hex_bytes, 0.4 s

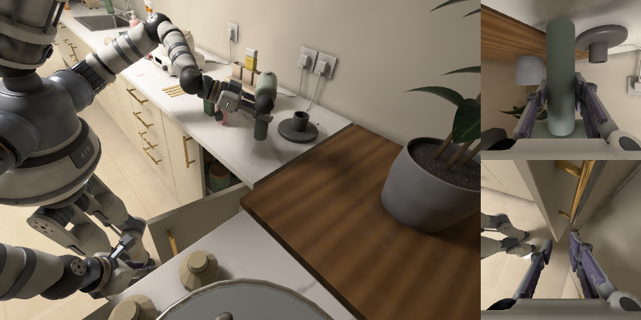R -220 628 265, 27 87 42, 85 0 -53, 30. L 96 354 619, 94 34 -6, 7 0 100, 40. Camera 1404, 3 66 75, 100 -5 0

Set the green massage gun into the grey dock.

801800800800800800BF1590A91AA17EB7FF7F2BF8
